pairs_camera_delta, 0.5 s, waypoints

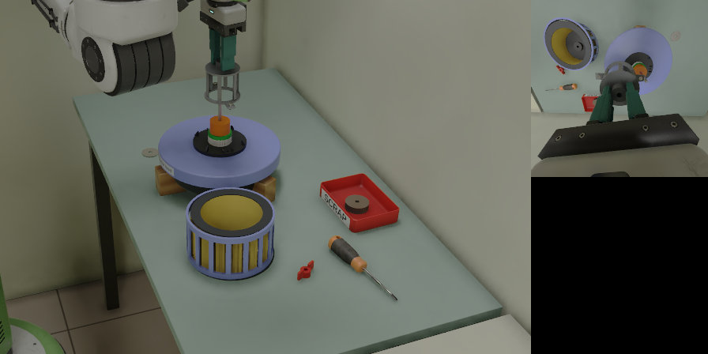R -86 -234 1582, -3 84 54, -56 -46 69, 26. Base. Camera 998, 3 -84 -54

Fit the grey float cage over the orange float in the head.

position x=-8 y=-37 z=+59 rotation rx=+0.2 ry=+0.0 rz=-0.1 grip=-10 | base forward=+0 left=+0 turn_left=+0.0
